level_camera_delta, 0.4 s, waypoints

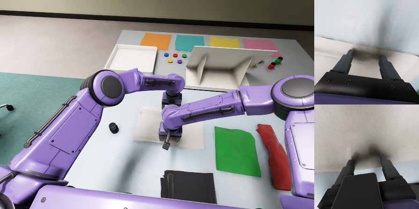R 59 657 264, 0 100 0, 100 0 -10, 71. L 75 655 433, -1 100 -1, 100 0 -10, 69. Base. Head 6 54. Camera 684, 0 81 58, 100 0 0

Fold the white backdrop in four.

R500510500500500500500 L501512500501501499500 B500500500 E500500
